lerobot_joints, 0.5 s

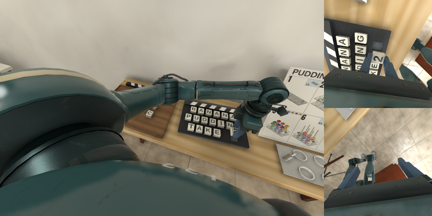R joints 89 78 -66 132 -75 106 -124, 307 -301 246, 0 1 -100, 0 -100 -1, 110. L joints 65 13 -67 80 62 -103 -4, 494 39 73, -1 3 -100, -90 -44 -1, 33. Torso joints 432. Base. Head 45 47. Camera 86 55 509, 48 48 -73, 70 -71 0
{"right_j1.pos": 88.9, "right_j2.pos": 78.1, "right_j3.pos": -66.5, "right_j4.pos": 132.2, "right_j5.pos": -74.6, "right_j6.pos": 106.3, "right_j7.pos": -123.7, "right_grip.pos": 100, "left_j1.pos": 65.0, "left_j2.pos": 12.8, "left_j3.pos": -67.4, "left_j4.pos": 80.0, "left_j5.pos": 62.2, "left_j6.pos": -102.6, "left_j7.pos": -4.4, "left_grip.pos": 30, "t1.pos": 432.1, "forward.pos": 0.0, "left.pos": 0.0, "turn_left.pos": 0.0, "pan.pos": 44.8, "tilt.pos": 47.3}

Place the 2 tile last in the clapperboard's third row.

{"right_j1.pos": 88.8, "right_j2.pos": 78.2, "right_j3.pos": -66.5, "right_j4.pos": 132.2, "right_j5.pos": -74.5, "right_j6.pos": 106.2, "right_j7.pos": -123.7, "right_grip.pos": 100, "left_j1.pos": 64.9, "left_j2.pos": 10.3, "left_j3.pos": -69.6, "left_j4.pos": 74.6, "left_j5.pos": 61.1, "left_j6.pos": -98.4, "left_j7.pos": -3.0, "left_grip.pos": 26, "t1.pos": 432.2, "forward.pos": -0.1, "left.pos": 0.0, "turn_left.pos": 0.0, "pan.pos": 44.8, "tilt.pos": 47.3}
